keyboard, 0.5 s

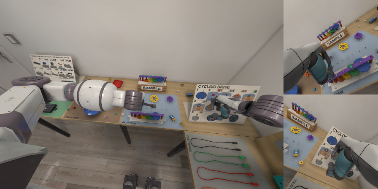R 425 496 280, 0 100 0, 14 0 99, 11, tips 24 36 133, 26 80 135, 9 54 93. L -9 567 370, 0 100 0, -9 0 -100, 0, tips 25 -44 133, 27 -73 135, 9 -54 84. Base. Head 9 50. Camera 709, 0 76 64, 100 0 0

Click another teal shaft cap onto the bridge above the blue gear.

L> d89 f37 s21 thumb -1 -1 -1 middle 0 -1 -2
